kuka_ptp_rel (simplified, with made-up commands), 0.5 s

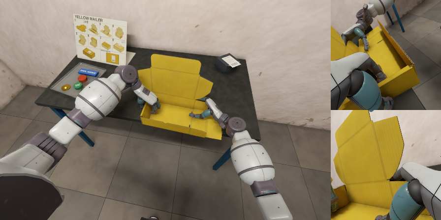R joints 21 21 -20 84 104 -35 -35, 665 -36 814, 9 86 -49, 90 15 42, 59, tips 23 18 153, 30 98 155, 5 98 154. L joints 36 34 -29 91 70 -85 -67, 606 213 808, 1 9 -100, 3 100 10, 24, tips 22 -38 152, 29 -82 154, 6 -83 154. Torso joints 549. Base. Head 11 54. Camera 124 14 1518, 57 12 -81, 20 -98 0

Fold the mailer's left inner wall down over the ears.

R: GRIP(68.8)
L: GRIP(0.0)
L: SET_thumb({thumb_x 2.7, thumb_y -23.9, thumb_z -9.6})
L: SET_index({index_x 0.0, index_y 15.0, index_z -5.1})
L: SET_middle({middle_x -0.1, middle_y 9.4, middle_z -3.3})
